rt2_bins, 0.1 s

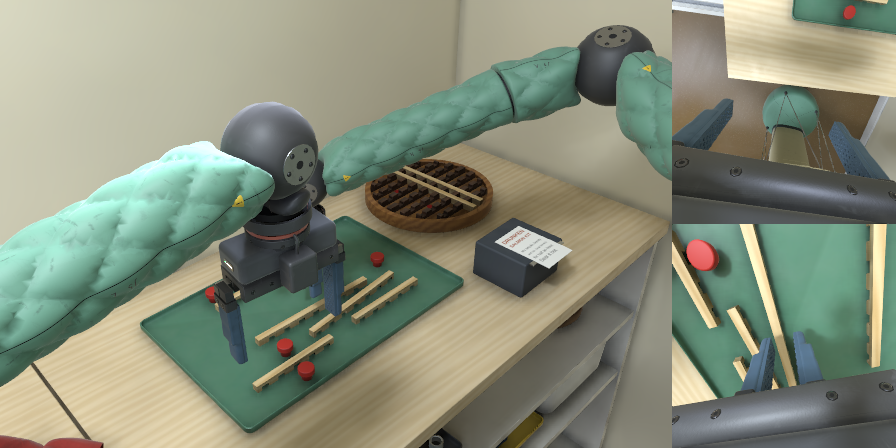R 809 -33 60, 1 0 -100, 100 7 1, 23. L 507 183 297, 0 0 -100, 0 -100 0, 110. Camera 32 442 769, 69 -48 -54, -59 -81 -4

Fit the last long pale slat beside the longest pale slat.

0 125 127 122 128 128 128 202 128 128 128 128 128 128 0
